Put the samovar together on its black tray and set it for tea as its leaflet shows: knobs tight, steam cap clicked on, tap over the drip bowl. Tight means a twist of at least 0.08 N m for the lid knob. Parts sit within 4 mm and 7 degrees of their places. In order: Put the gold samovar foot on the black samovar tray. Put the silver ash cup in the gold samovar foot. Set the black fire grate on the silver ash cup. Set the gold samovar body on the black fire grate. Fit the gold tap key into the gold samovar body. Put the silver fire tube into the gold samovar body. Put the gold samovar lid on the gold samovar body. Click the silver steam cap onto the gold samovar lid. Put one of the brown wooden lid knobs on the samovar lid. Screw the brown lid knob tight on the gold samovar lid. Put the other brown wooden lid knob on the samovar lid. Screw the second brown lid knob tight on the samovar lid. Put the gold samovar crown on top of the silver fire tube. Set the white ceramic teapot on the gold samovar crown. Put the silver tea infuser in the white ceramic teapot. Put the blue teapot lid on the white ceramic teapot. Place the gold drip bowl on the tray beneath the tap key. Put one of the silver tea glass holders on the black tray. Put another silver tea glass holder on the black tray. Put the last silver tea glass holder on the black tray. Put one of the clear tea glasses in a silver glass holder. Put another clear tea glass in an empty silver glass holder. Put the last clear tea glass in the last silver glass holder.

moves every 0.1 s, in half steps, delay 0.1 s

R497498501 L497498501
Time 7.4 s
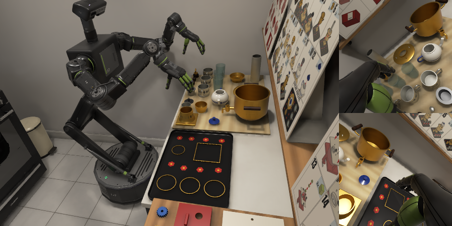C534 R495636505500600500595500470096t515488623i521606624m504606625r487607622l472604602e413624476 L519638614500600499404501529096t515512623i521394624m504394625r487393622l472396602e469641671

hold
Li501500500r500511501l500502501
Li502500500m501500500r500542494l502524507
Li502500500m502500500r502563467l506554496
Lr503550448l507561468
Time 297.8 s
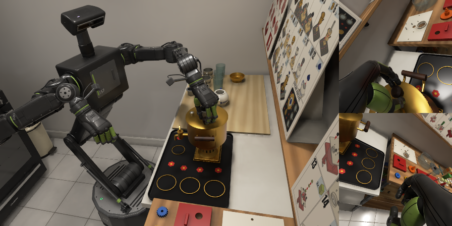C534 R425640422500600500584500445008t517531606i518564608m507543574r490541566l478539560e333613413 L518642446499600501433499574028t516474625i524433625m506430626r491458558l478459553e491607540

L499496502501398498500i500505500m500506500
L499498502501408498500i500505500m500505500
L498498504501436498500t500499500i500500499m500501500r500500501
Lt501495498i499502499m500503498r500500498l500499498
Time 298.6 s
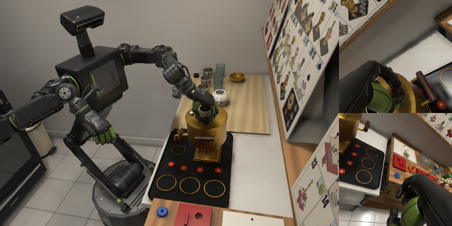C534 R425640421500600500584499445008t517531606i518564608m507543574r490541566l478539560e334612413 L518642446499600500404499527020t516470624i523436625m506433625r490460563l479461556e486605531

L496498505499610502500l500500498
L498498504499606502500r500500497l500500498
L498498504497596501500t499495499
L499496502497562501500t500498500i500501500m500501500r500499500l501500500e503510503
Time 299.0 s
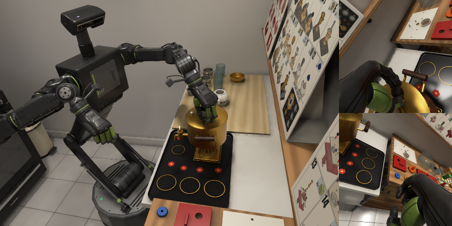C534 R425640422500600500584500445008t517531606i518564608m507543574r490541566l478539560e333612413 L518642447499600502450498586020t516470624i524436625m506433625r490460560l479460554e492611541

L499496502498520499500t500501500i500499500m500499500r500500502l500500501
L499498502498472499500t500502500i500497500m500497500
L499498502500432500500t500503500i500495500m500496500
L499498502500408500500
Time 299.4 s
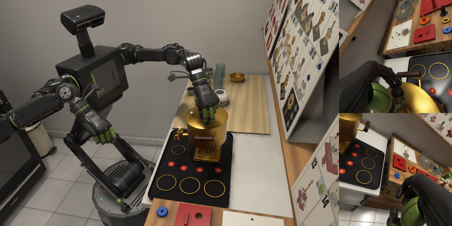C534 R425640421500600500584500445008t517531606i518564608m507543574r490541566l478539560e333612414 L518642447499600501452499588024t516472624i524435625m506431625r490460561l478460555e492609541

L499498502501396498500t500503500i500496500m500501500r500500501l500500502
L499496502501394498500t499495500i500506500m500504500r500500505l501501505
L500496500501404498500i500506500m500504500
L500496500501414498500i500506500m500504500
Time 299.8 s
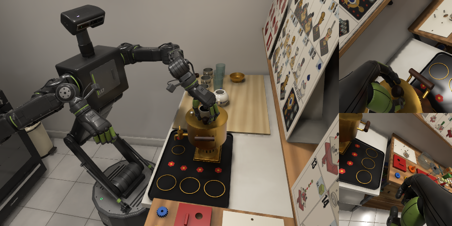C534 R425640421500600500584500445008t517531606i518564608m507543574r490541566l478539560e333612413 L518642446499600500405499532024t515472625i524434626m506432625r490460564l479461558e483605528

L498498504501442498500t500498499i500501499m500501499
Lt501494498i499502499m500503499r500500498l500499499
L499498506500524500500t501493498r500500497l501500497
L499498506500566500500i499503500m500504499
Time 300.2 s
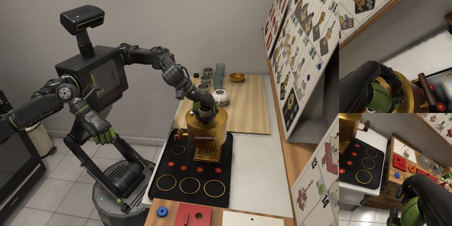C534 R425640421500600500584500445008t517531606i518564608m507543574r490541566l478539560e334612413 L518642446499600500400499501020t515469624i524436625m506432625r490460565l479461559e479605523

L499498508499590502500r500500497l501500497e565508575
L499498506499604502500i500503499r500500497
L498498505500608500500l500500498
L498498504500604500500r500500497l500500498e525516542
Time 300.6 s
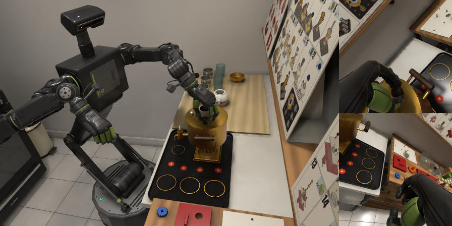C534 R425640422500600500584500445008t517531606i518564608m507543574r490541566l478539560e334613413 L518642446499600501423499564020t516469624i524437625m506433625r490460561l479461555e491608538

L498498504499594502500t499495498
L499496502497558501500t500498500i500501500m500501500r500499500l501500500e503504508
L499498502497516501500t500501500i500499500m500499500r500500502l500500501
L501498503500468500500t500503500i500496500m500497500
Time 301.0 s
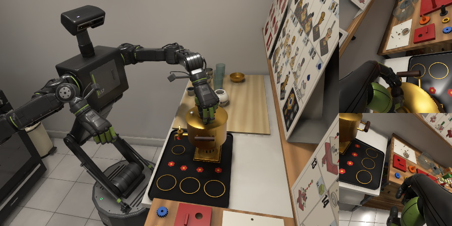C534 R425640421500600500584500445008t517531606i518564608m507543574r490541566l478539560e333612413 L518642447500600501466499594020t516470624i524437625m506433625r490460560l479461554e492609541

L501498503500428500500t500504500i500495500m500495500l500500501e492494488
L499496502500406500500
L497498501500396500500t500503500i500497500m500501500r500500501l501500501
L500496500501396498500t499495500i500504500m500510500r500500505l500500504
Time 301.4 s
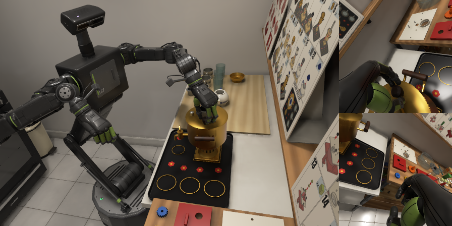C534 R425640421500600500584500445008t517531606i518564608m507543574r490541566l478539560e333612414 L518642447499600501429498571028t516474624i524432625m506428625r490460561l479461555e491607539

L500496500502404496500l500500504
L499496502501414498500m500502500
L498498504501446498500t500499500i499500500m500502499
L498498505501484498500t501495498i499501499m500504498r500500499l500500499
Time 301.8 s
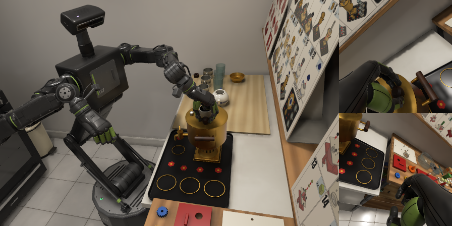C534 R425640421500600500584500445008t517531606i518564608m507543574r490541566l478539560e333612413 L518642446499600500400499503022t515471625i524436625m506433626r490460566l479461559e476604521

L498498505500530500500t501494498m500506498r500500497l500500497
L499498506499568502500t501495499
L499498506499592502500i500502500r500500497l501500497e563510574
L498498505500604500500t499494499m500504499r500500497l501499498
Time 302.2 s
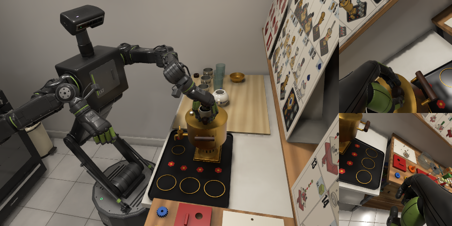C534 R425640421500600500584500445008t517531606i518564608m507543574r490541566l478539560e334612413 L518642446499600500405499531021t517471624i523436625m506435625r491460563l479461557e486606532

L496498505500608500500t498493498l500499498
L498498504499602502500i500503500r500499497l500499498e523516537
L499498502497590501500e511506520
L499496502497556501500l500499498
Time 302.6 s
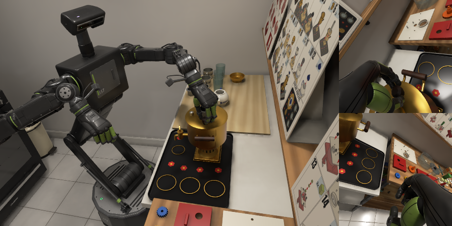C534 R425640422500600500584500445008t517531606i518564608m507543574r490541566l478539560e333613413 L518642447500600502452498588020t516471624i524436625m506435626r491459560l479460554e492609541

Lr499499498
L499498502t499494499i500501500
Lt499495499m500503499r499499500
Lt499496499i500500499m500502499l500500501
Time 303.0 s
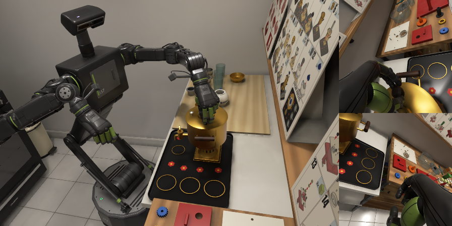C534 R425640421500600500584500445008t517531606i518564608m507543574r490541566l478539560e333613413 L518642447500600501467499594021t516471624i524436626m506435626r490458558l478459552e492609541

Lt500499500i500500499m500501500
L498498504500492500500t500501500i500499500m500499500l501500500
L498498504500458500500t500503500i500497501m500497500r501501499l500500499
L499498502500424500500t500505500i500495501m500495500e491492485
L499498502501406498500t500504500i500496500
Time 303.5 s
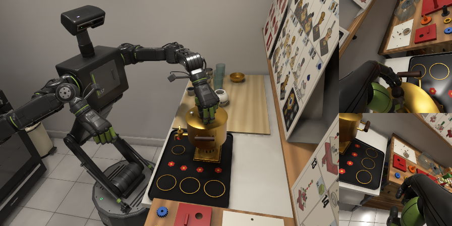C534 R425640421500600500584500445008t517531606i518564608m507543574r490541566l478539560e333613413 L518642447499600501449499586025t516473625i524434626m506432626r490459558l478459552e492608541

L499498502501394498500t500499500i500499500m500501500r500501504l501501504
L499496502501396498500t499493500i500507500m500506500r499501508l501502507
L499496502501404498500i500506500
L499498502501418498500t500494500i500505500m500506500r500500504
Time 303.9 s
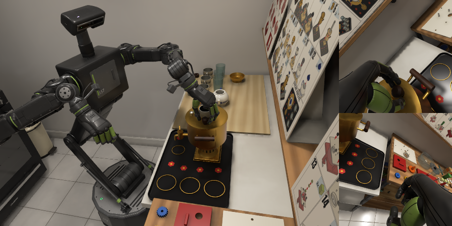C534 R425640421500600500584500445008t517531606i518564608m507543574r490541566l478539560e333613413 L518642446499600500404499529023t515472625i524435626m506433626r490460564l479461557e482605527

L498498504501450498500t501497499i499501499m500503498
L498498505500490500500t501493498i499503499m500504498r500499498l500499498
L499498506500538500500i499502499r500500497l501500497
L499498506500574500500t501492498i500504499m500506498r500500497l501500497e562504567
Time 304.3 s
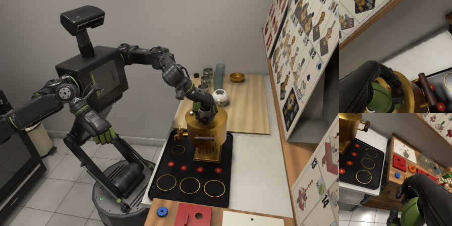C534 R425640421500600500584500445008t517531606i518564608m507543574r490541566l478539560e334613413 L518642446499600500400499504020t515470625i524437626m506434626r490460564l479460558e480605525

L499498506499596502500r500500497l500500498
L498498505501606503500r500500497l500500498
L498498504499606502500t499492498i499504499r500500497l500500498e536522553
L498498504497602501500e522510538
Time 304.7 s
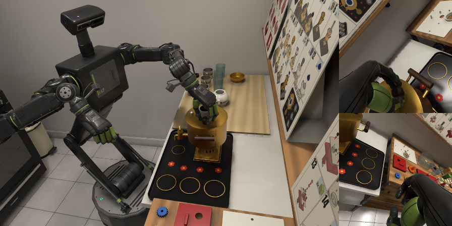C534 R425640422500600500584500445008t517531606i518564608m507543574r490541566l478539560e333612413 L518642447499600501427498568020t516470625i524437625m506435626r490460561l479461555e491608539

L498498504497586501500r500499498l500499498
L499496502498548499500
L499498502498516499500
Lt499492498r499499499l500499499
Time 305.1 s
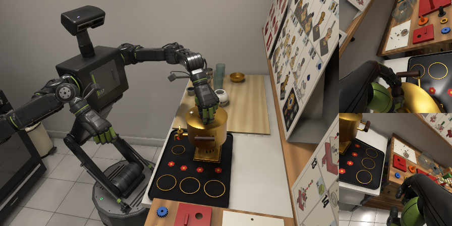C534 R425640421500600500584500445008t517531606i518564608m507543574r490541566l478539560e333613413 L518642446500600501467499594020t516471625i524438625m506435626r490459558l479460553e492610541

hold
Lt499495499i500502500m500503499r500499499
L500498504499498502500t500499500i500501500m500501500r501500500l500501500
L500498504500486500500t500502500i500498500m500498500r501501501l500501501
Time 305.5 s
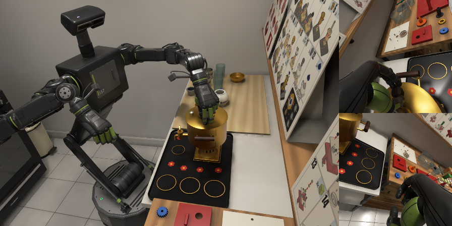C534 R425640421500600500584500445008t517531606i518564608m507543574r490541566l478539560e333613413 L518642447500600501467500595020t516471625i524437626m506435626r490458557l478459552e493610542

L499498502502452501500t500504500i500496500m500496500r500501501
L499498502502420501500t500505500i500493500m500495500r500501501
L499496502501402498500m500497500r499500503l500500502e476482465
L499496502501394498500r500500504
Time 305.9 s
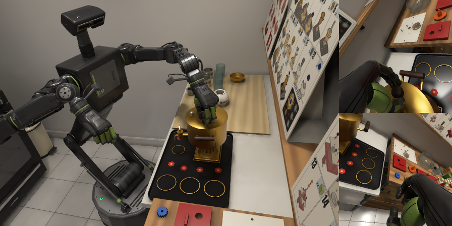C534 R425640421500600500584500445008t517531606i518564608m507543574r490541566l478539560e333613413 L518642447499600501432498573030t516475625i524432626m506430626r491460559l478460553e490607538

L500496500499398497500t499502500i500498500r500500503l501502503
L500498500501408498500r500500502l501502503
L501498503501422498500r500500502l501501503
L498496504501454498500r500500502
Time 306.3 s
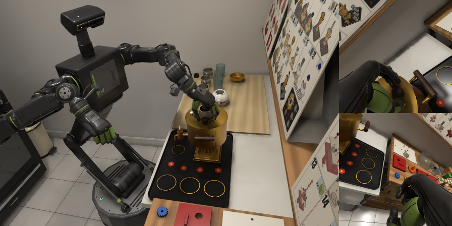C534 R425640421500600500584500445008t517531606i518564608m507543574r490541566l478539560e333613413 L518642446499600500402499518033t515477625i524429626m506430626r490460562l479462556e482605527

Lr500500502
Lr500500502l500500501
Ll500500501
Lt500498500i500502500m500501500
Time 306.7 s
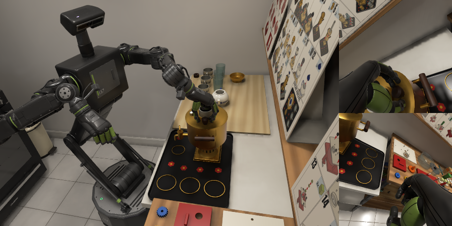C534 R425640422500600500584500445008t517531606i518564608m507543574r490541566l478539560e334612413 L518642446499600500400499498033t515478625i524429626m506430626r490460565l479462558e476604521

L498498505l500499501
L499498508t500497500i500503500m500502500
Lt500494500i500506500m500506500
Lt500494500i500506500
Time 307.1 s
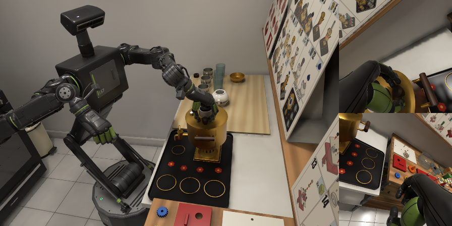C534 R425640421500600500584500445008t517531606i518564608m507543574r490541566l478539560e334612413 L518642447500600500400500498029t515475625i524432626m506431626r490460566l479461560e476604522

Lt500494500i500507500m500506500
Lt500500499i500502499m500506499
Lt500494498i499504498m500503498
Lt501484496i498508498m500506497r500500498l500500498
Lt502476493i498510497m500508496r500500497l501500497
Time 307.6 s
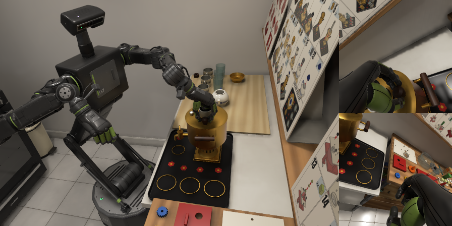C534 R425640421500600500584500445008t517531606i518564608m507543574r490541566l478539560e334612413 L518642447499600500400499498021t515473625i524437625m506437625r490460566l479461560e476604521

Lt502481495i499508498m500507497
Li499509497m499508497r500500497l501499497
Lr500500497
Lt502481494i498509497l500500498
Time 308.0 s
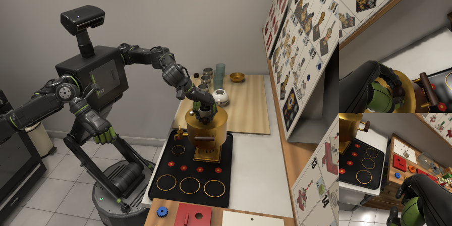C534 R425640421500600500584500445008t517531606i518564608m507543574r490541566l478539560e334612413 L518642447499600500400499498019t515471625i525437625m506437625r490460562l479460556e476604522

Lr500500497l500500498
Lt502480493i498509497l500500498
Li498510497m500509496r500499497l500499498
Lt502480493l500499498
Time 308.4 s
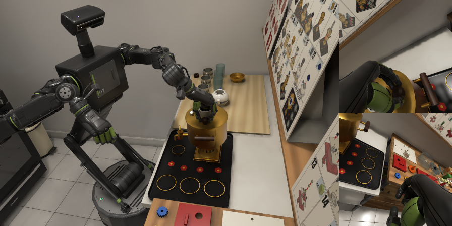C534 R425640421500600500584500445008t517531606i518564608m507543574r490541566l478539560e334612413 L518642447499600500400499498019t515470624i524437625m506437625r491460559l479460553e476604521

L498498504500512500500t502479493i498511497
L498498504500532500500r499499499l500499499
L498498504499544502500m500510496l500499499
L498498505499548502500t502478493r499499499e537500540
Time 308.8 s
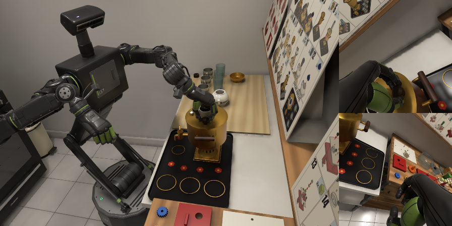C534 R425640421500600500584500445008t517531606i518564608m507543574r490541566l478539560e334612413 L518642447499600500401499517019t515470624i524437626m506437625r490458557l478458551e482605527

L498498505500548500500i498512496r500499499
L498498504500548500500t501477492
L498498504499548502500
L498498504499548502500
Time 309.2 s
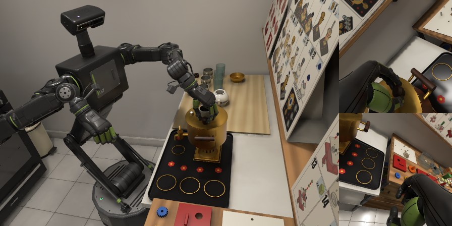C534 R425640421500600500584500445008t517531606i518564608m507543574r490541566l478539560e333612413 L518642447500600501414499551018t515470624i524437626m506437625r490457556l478458551e489606535

L498498504499548502500
L498498504499548502500
L498498504500548500500
L498496504500548500500
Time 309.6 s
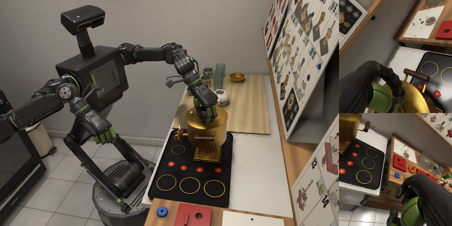C534 R425640421500600500584500445008t517531606i518564608m507543574r490541566l478539560e333612413 L518642447500600501437499578018t515470624i524437626m506437625r490457556l478458551e492609540

L498496504499548502500e504508511
L500498504499548502500
L500496504498536499500
L498496504498516499500
